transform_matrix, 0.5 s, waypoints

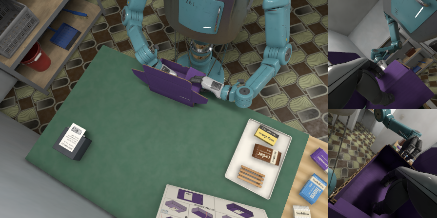R 391 -34 869, 1 0 -100, 9 100 0, 58, tips 15 12 124, 21 84 125, 4 84 125. L 392 108 944, 0 -60 -80, 0 80 -60, 58, tips 15 -10 124, 21 -83 126, 4 -84 125. Base. Camera 790 201 1847, -25 -20 -95, -41 91 -8
right matrix: -0.996 0.091 0.006 0.391 0.091 0.996 0.004 -0.034 -0.005 0.005 -1.000 0.869; gripper: 0.058; thumb: 0.015 0.012 0.124; index: 0.021 0.084 0.125; middle: 0.004 0.084 0.125
left matrix: -1.000 0.004 -0.005 0.392 0.006 0.804 -0.595 0.108 0.001 -0.595 -0.804 0.944; gripper: 0.058; thumb: 0.015 -0.010 0.124; index: 0.021 -0.083 0.126; middle: 0.004 -0.084 0.125
base: 0.000 0.000 0.000

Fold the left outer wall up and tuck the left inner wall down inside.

right matrix: -0.996 0.090 -0.002 0.389 0.090 0.996 0.000 -0.037 0.002 -0.001 -1.000 0.855; gripper: 0.062; thumb: 0.015 0.009 0.125; index: 0.021 0.085 0.126; middle: 0.004 0.085 0.126
left matrix: -1.000 0.004 -0.007 0.392 0.006 0.952 -0.307 0.100 0.005 -0.307 -0.952 0.931; thumb: 0.015 -0.010 0.125; middle: 0.005 -0.084 0.125
